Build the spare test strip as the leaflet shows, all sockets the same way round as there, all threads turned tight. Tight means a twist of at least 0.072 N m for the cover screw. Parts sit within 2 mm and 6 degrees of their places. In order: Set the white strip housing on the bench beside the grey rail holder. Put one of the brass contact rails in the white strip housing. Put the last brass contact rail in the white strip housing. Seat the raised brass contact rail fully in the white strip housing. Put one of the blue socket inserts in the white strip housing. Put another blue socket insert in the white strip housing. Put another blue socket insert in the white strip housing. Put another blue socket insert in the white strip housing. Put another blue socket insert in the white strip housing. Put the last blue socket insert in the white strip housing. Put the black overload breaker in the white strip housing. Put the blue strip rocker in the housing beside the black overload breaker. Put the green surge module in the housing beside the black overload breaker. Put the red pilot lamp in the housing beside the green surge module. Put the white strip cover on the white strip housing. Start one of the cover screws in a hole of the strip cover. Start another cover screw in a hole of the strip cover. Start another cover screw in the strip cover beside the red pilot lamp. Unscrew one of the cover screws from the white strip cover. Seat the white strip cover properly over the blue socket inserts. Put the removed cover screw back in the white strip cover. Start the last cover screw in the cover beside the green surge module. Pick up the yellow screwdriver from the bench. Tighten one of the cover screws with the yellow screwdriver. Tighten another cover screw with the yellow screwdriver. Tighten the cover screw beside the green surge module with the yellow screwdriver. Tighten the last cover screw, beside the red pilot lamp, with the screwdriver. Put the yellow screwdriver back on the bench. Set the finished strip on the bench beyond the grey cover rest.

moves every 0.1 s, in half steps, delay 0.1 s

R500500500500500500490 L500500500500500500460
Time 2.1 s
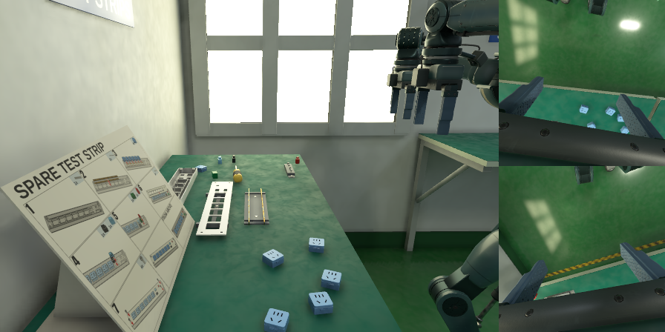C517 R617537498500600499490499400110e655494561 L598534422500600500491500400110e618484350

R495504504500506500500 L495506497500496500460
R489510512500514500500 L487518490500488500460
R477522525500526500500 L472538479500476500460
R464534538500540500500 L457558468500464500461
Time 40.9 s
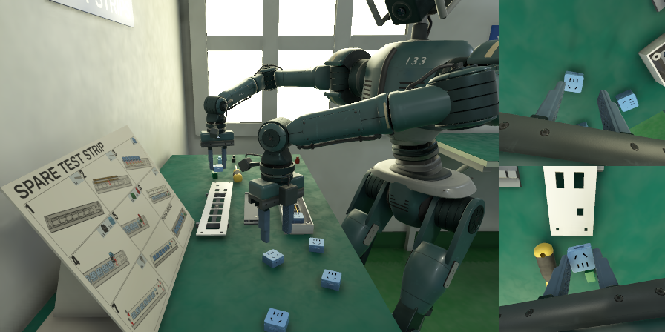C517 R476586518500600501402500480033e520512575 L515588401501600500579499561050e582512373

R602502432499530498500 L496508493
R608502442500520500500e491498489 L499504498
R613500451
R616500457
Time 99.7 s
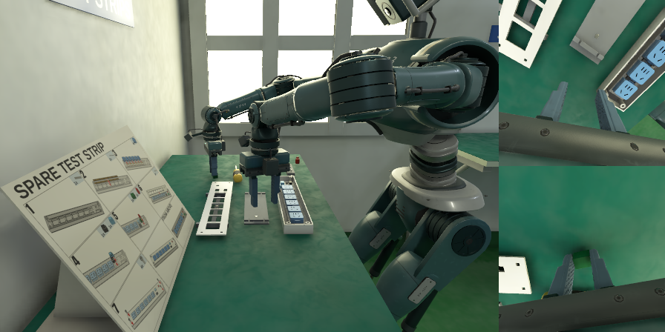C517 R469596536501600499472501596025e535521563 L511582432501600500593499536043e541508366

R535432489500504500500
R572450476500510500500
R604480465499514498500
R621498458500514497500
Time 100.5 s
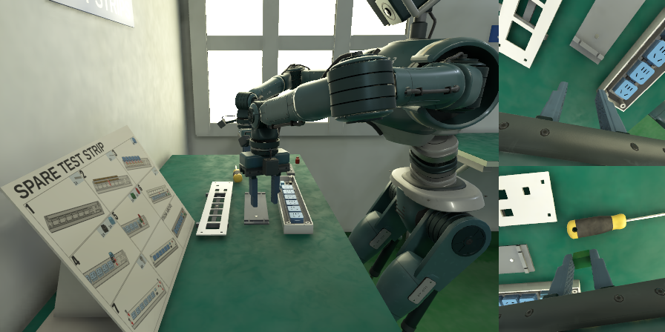C517 R502584524500600499486501599025e547511581 L511582432501600500593499536043e541508366

R619504457500514497500e509502508
R604506462500512500500e503498503
R585508467500510500500e498506501
R550516481499506498500e497512497
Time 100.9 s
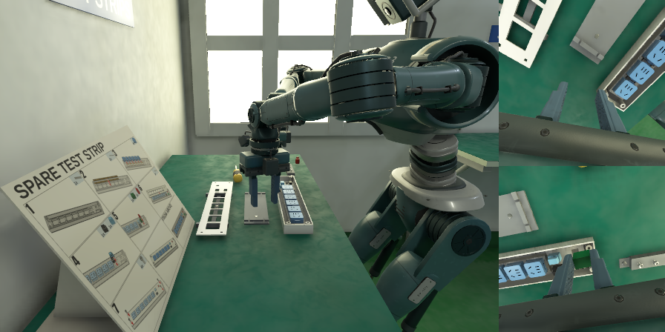C517 R527584515500600500497500600025e550511584 L511582432501600500593499536043e541508366

R518522493
R504518499
hold
hold
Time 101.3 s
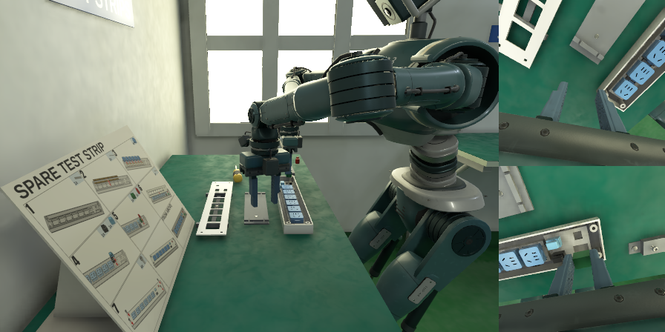C517 R534587512501600499499501600025e549514583 L511582432501600500593499536043e541508366

hold
R499512498
R499522496
R502526496
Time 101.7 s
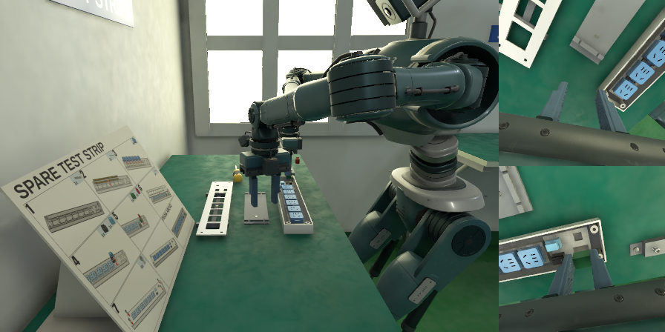C517 R534589512501600499499501600025e549514583 L511582432501600500593499536043e541508366

R500522497
R500518500
R500514500
hold
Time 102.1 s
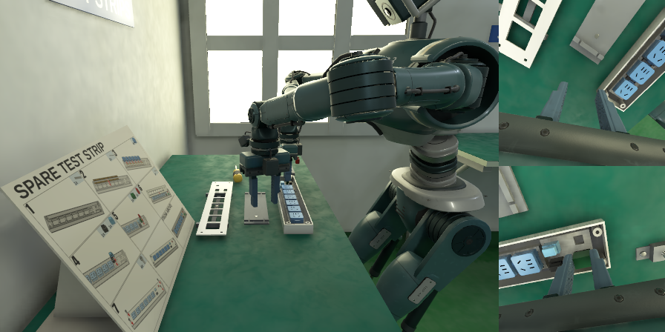C517 R534594512501600499499501600025e548517582 L511582432501600500593499536043e541508366

R500502500
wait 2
R498504501
R498508501
R498508501
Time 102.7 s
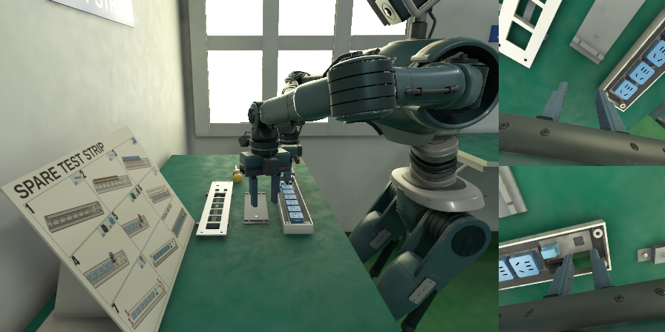C517 R534595512501600499499501600025e548518582 L511582432501600500593499536043e541508366

R498504501500500500510
R498502501500500500506
hold
hold
hold
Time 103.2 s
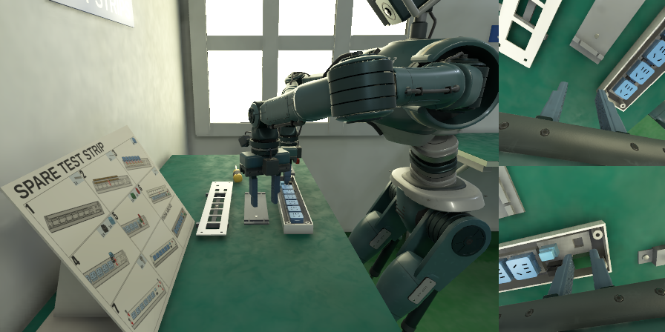C517 R534596512501600499499501600025e548518582 L511582432500600500593499536043e541508366

hold
hold
hold
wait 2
R500486500
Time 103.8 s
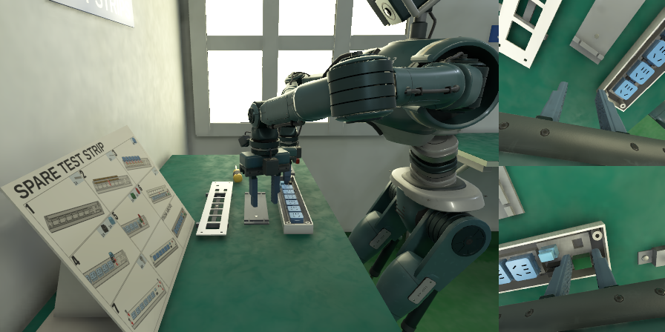C517 R534596512501600499499501600031e548518582 L511582432501600500593499536043e541508366

R501472504500498500500
R507458523500492500500
R513454547500486500495
R522470578500476500500 L500500500
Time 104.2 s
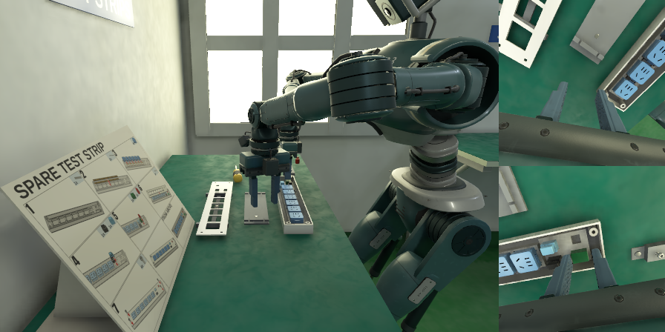C517 R534591514501600499497501600031e551515584 L511582432501600500593499536043e541508366

R528490605500466500500
R533500616500462500500
R533502616500462500500
R534502618502462499500
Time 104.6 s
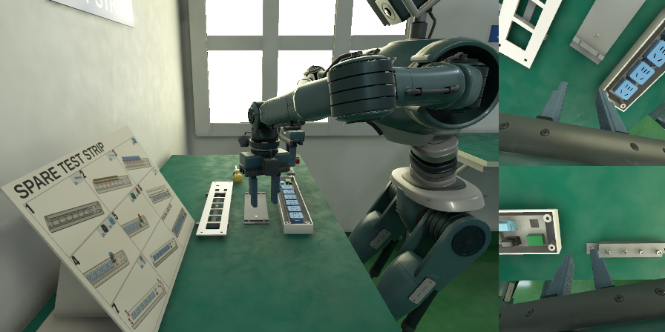C517 R540587535500600499475501597026e573512599 L511582432501600500593499536043e541508366

R534500618502462499500
R533500616500462500500
R532502615500462500500e621498497
R528502602502466499500e596504492
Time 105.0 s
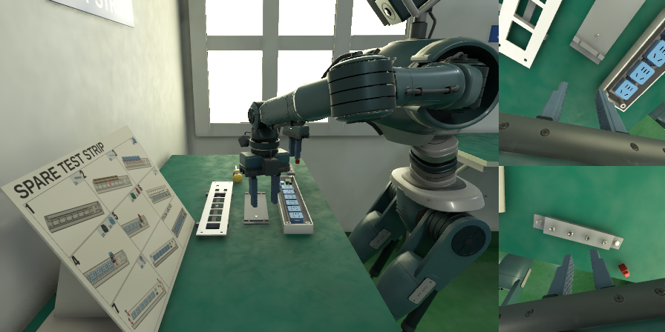C517 R547587560500600499449501586026e603511605 L511582432501600500593499536043e541508366

R523500586502470499500
R516500562500478500500
R511500538500488500500
R504500517503494500500
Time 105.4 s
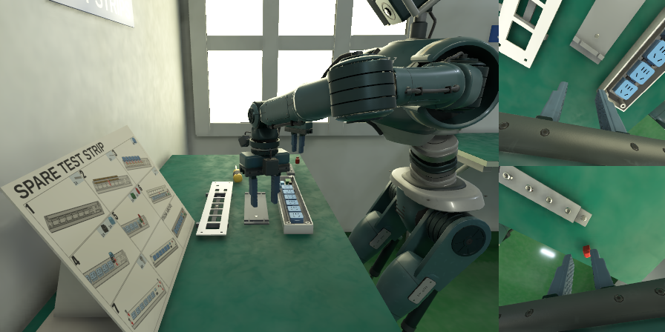C517 R552587579500600499432501573026e620511603 L511582432501600500593499536043e541508366

hold
R500500500
R500500500500500500500
hold
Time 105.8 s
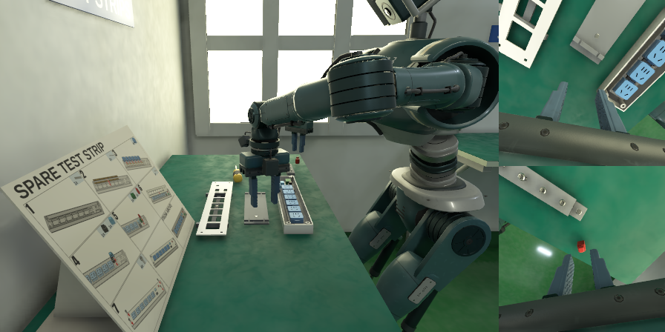C517 R553587581500600500430500571026e621511603 L511582432501600500593499536043e541508366

R500502500
R500508500
R500514500
R500524500
R502530499
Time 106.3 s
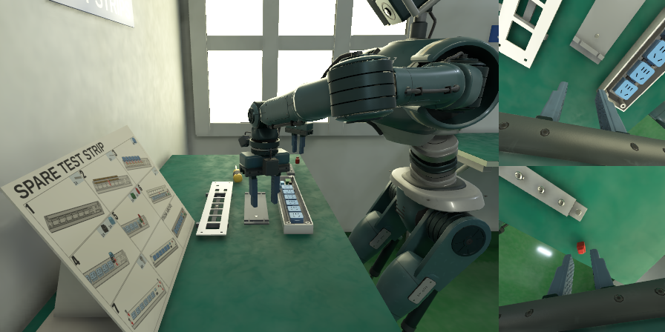C517 R553589581500600500430500571026e620511603 L511582432501600500593499536043e541508366

R500526500500502500500
R500520500
R500510500
hold
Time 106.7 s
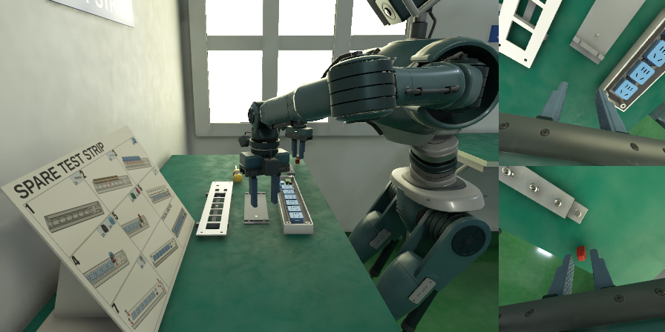C517 R553594581500600500430500572026e618511604 L511582432501600500593499536043e541508366

hold
R500500500500500500474
hold
hold
hold
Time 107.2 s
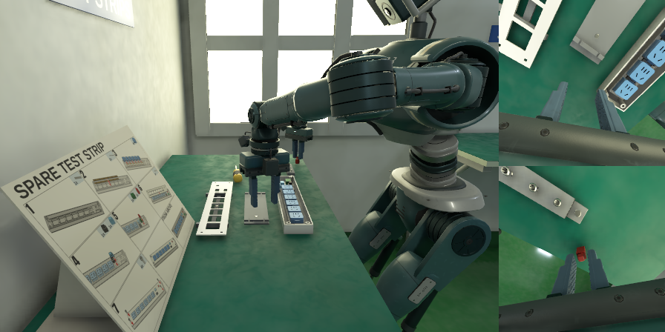C517 R553594581500600500430500572014e618511604 L511582432501600500593499536043e541508366

hold
hold
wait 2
R500484500
R499466496500498500500
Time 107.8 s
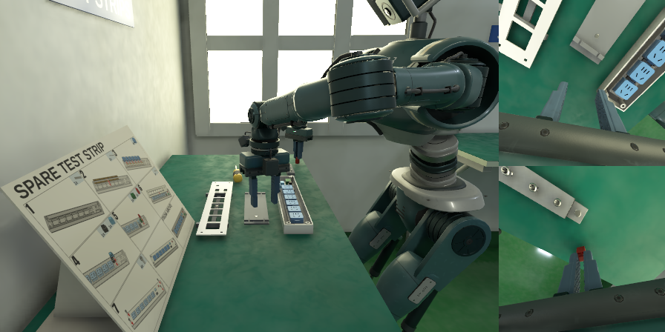C517 R553594581500600500430500572008e618511604 L511582432501600500593499536043e541508366

R492448478500492500500
R483440455500486500500
R471458420500474500500
R461484392500464500500
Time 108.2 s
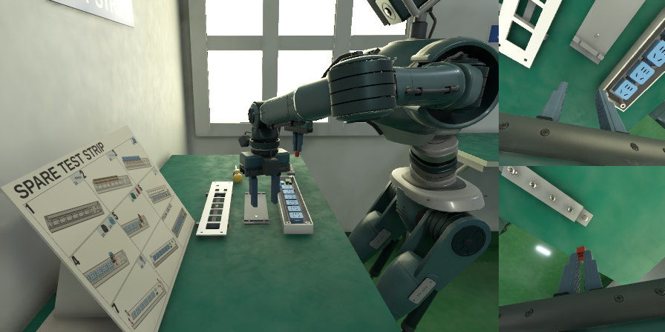C517 R551584576500600500426500568008e618511604 L511582432501600500593499536043e541508366

R458498379500460500500
R455498376500458500500
R456500377499458498500e349498476
R455500376499458498500e346492457 Le501498502
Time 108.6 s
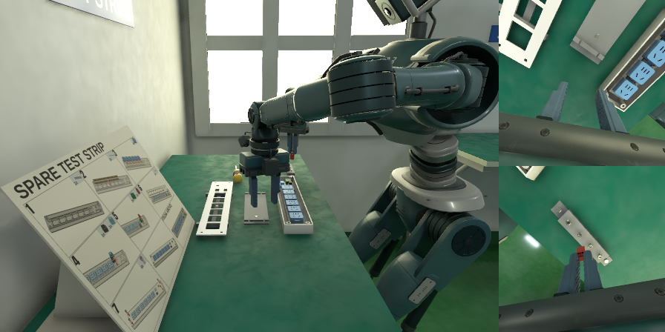C517 R542582552500600500410500544008e592511604 L511582432501600500593499536043e541508366

R455500378498458501500e353492441
R458500379498460501500
R462500393498464501500
R470504412498472501500
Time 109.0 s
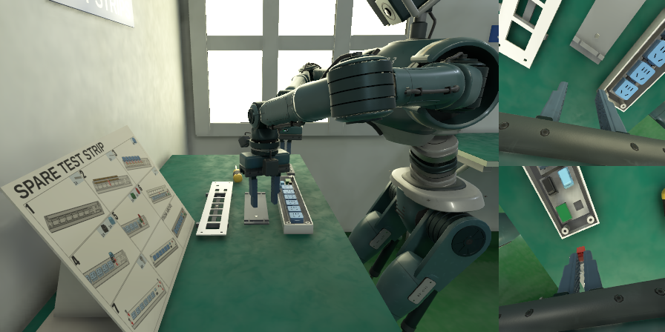C517 R533582525501600500401501514008e560510592 L511583432501600500593499536043e541508366

R482516447498484501500
R493524480499492498500
R499518498
hold
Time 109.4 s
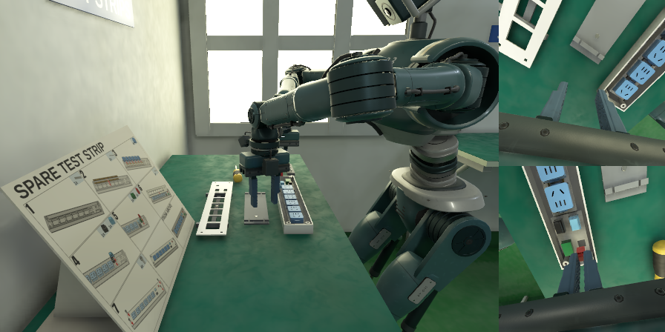C517 R528585512501600499400501499008e548512582 L511582432501600500593499536043e541508366

R500500500
hold
R500502500
R500512500
R500522500500502500500
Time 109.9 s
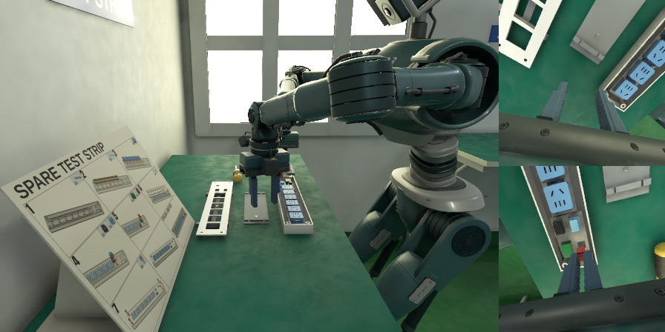C517 R528586512501600499400501499008e548512582 L511582432501600500593499536043e541508366

R500524500
R498522501
R500516500
R500512500
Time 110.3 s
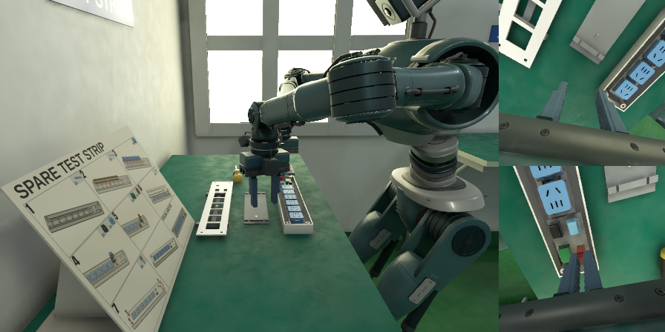C517 R528591512501600499400501500008e547515581 L511582432501600500593499536043e541508366

R500506500
hold
hold
R498504501
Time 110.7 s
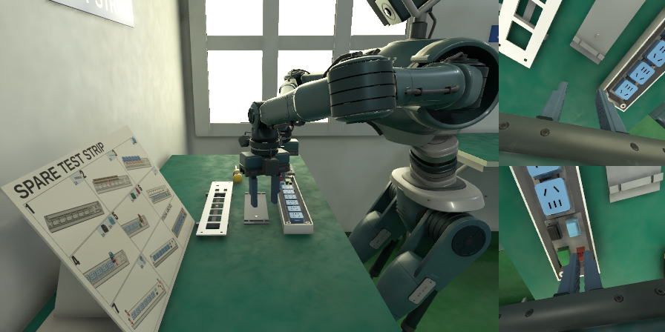C517 R528592512501600499400501500008e547516581 L511582432501600500593499536043e541508366

R498508501
R498510501
R498506501500500500510
R498504501500500500508
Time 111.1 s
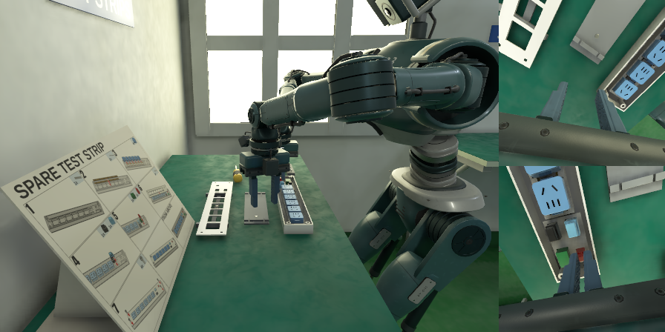C517 R528594513501600499400501500008e547516581 L511582432501600500593499536043e541508366

R498502501
hold
hold
hold
R501486502 L492502512500502500539
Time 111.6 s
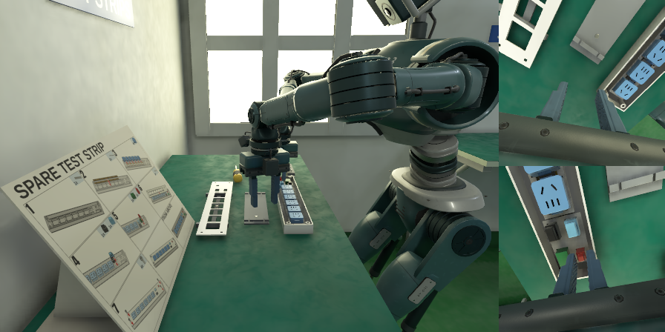C517 R528594513501600499400501500016e547516581 L511582432501600500593499536043e541508366

R502474506500504500500 L479504525500506500500
R512470529500516500500e526476528 L463506547500512500500
R523474559500530500504 L449508567498516501500
R537486587500544500500 L436510585498522501500
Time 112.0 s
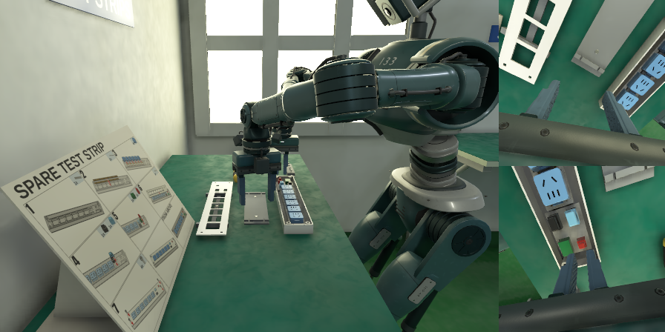C517 R530589517501600499400501508016e550514584 L505583439501600500595499530069e537509372

R542496603500554500500 L428510598501524502500
R541500599500552500500 L423512601501526502500
R536500582500542500500 L424512599501524502500
R526502559502530499500 L431512589500522500500
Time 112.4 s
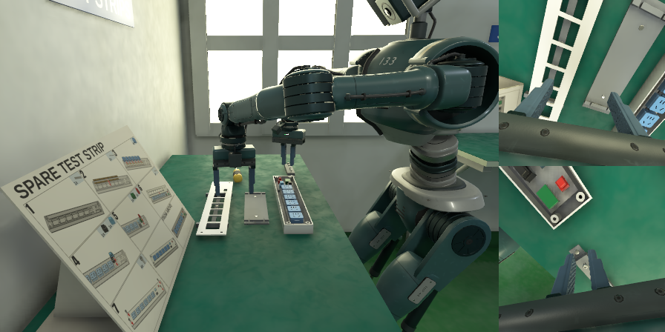C517 R538587538500600499410501544020e572512598 L489586460500600500599500513082e528513394

R514502535502520499500 L443508572501518502500
R506500516 L462512548501512502500
L480512522500506503500
L491508508
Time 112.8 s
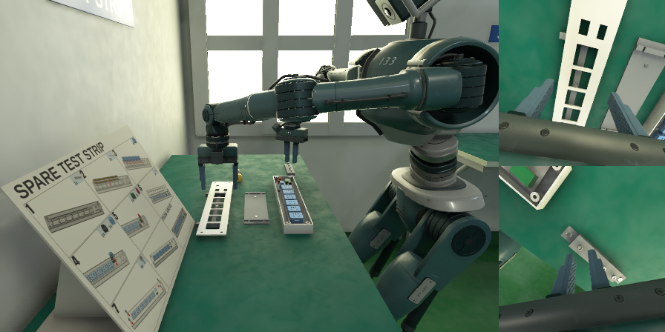C517 R541588544501600499416501555020e583512602 L479588474501600500600499502082e526517416

R500500500
L500502500
hold
hold
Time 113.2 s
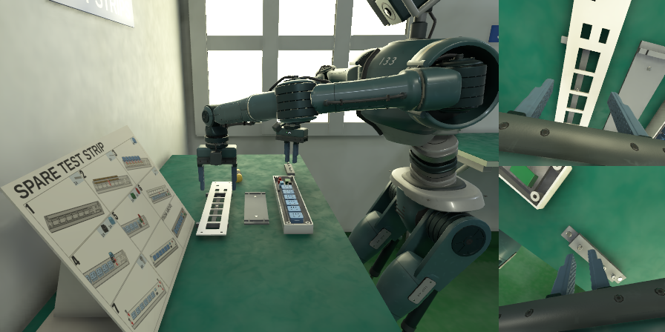C517 R541588544501600499416501554020e583512602 L478589474500600500600500501082e526518418

L500508497
L499518496
L499530496
L500536497
